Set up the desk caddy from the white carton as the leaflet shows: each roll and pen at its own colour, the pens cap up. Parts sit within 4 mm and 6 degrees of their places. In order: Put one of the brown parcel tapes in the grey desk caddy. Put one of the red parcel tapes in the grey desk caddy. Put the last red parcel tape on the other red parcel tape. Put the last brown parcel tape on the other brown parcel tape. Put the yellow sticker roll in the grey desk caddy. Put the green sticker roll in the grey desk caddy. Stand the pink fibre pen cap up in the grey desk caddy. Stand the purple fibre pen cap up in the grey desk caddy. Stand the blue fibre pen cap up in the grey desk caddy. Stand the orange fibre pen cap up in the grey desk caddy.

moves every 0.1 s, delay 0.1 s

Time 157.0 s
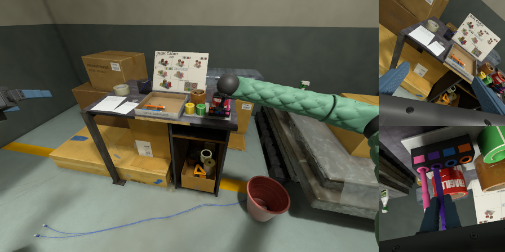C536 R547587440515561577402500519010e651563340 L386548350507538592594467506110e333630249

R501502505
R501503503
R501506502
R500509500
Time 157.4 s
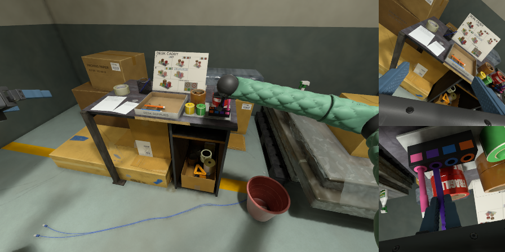C536 R547589443515561578402500519010e650564341 L386548350507538592594467506110e333630249

R500513499
R500518499
R501522499
R501521499
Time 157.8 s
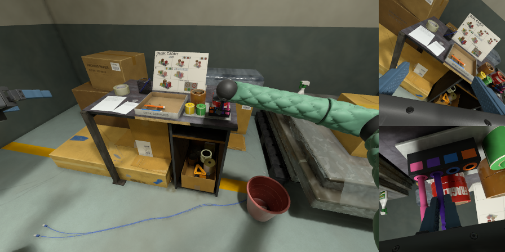C536 R547594443515561578402500519010e650566341 L386548350507538592594467506110e333630249

R501515499
R500508499500499501500
hold
hold
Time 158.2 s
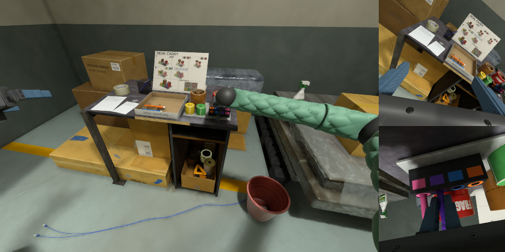C536 R547601443515561578402500519010e650569340 L386548350507538592594467506110e333630249

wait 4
R500499499
hold
hold
R500499499500501500510
R500499499500501500506
R500499499500500500500
